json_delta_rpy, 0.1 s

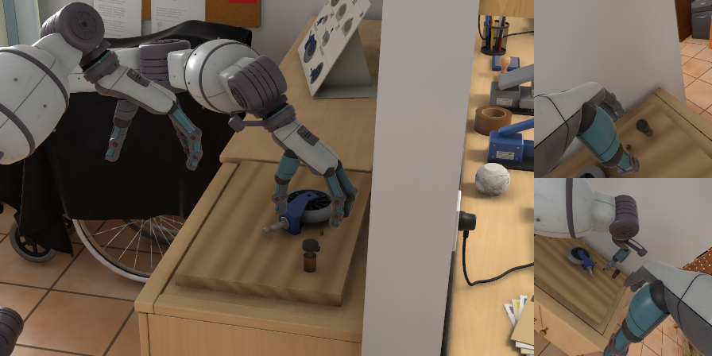R 647 -250 260, 0 0 -100, 100 0 0, 119, tips 21 -14 152, 30 130 154, 6 130 155. L 922 -192 131, -1 -1 -100, -96 27 1, 86, tips 21 -2 154, 30 -108 155, 6 -108 154. Camera 984 -1634 916, -9 89 -45, 100 10 0

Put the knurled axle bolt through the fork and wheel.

{"left": {"position": {"x": 0.3, "y": -10.1, "z": 1.9}, "rotation": {"roll": 0.1, "pitch": 0.1, "yaw": 1.4}, "grip": 0.60, "thumb": {"thumb_x": 0.0, "thumb_y": -3.6, "thumb_z": -0.3}, "index": {"index_x": 0.0, "index_y": 3.6, "index_z": -0.1}, "middle": {"middle_x": 0.0, "middle_y": 3.5, "middle_z": -0.1}}}
